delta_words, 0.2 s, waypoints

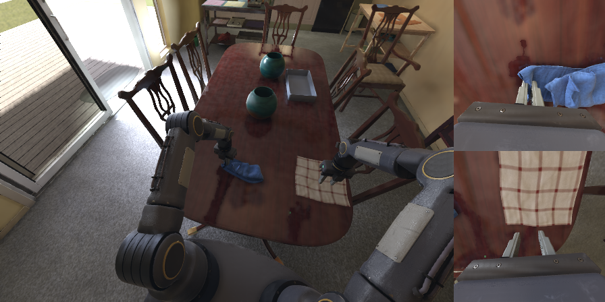R 430 704 396, 0 100 0, 99 0 -15, 38. L -3 831 587, 6 100 -3, 87 -7 -48, 7. Base. Camera 1577, 0 78 63, 100 0 0

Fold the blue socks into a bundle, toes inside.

R right 0 L right 2 near 3 tipleft 1 open 1
